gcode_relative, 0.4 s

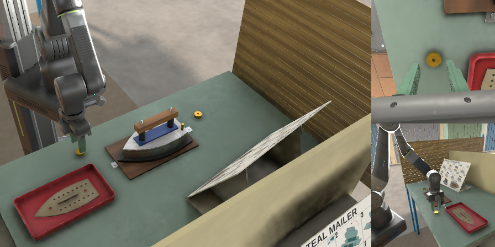R 343 -250 50, 0 0 -100, 93 -37 0, 42. Base. Camera 1009 -903 1036, -30 65 -70, 87 48 7

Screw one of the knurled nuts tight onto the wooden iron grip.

G91 G1 X1.0 Y0.4 Z-33.5 A0.0 B0.0 C0.0 S38.9
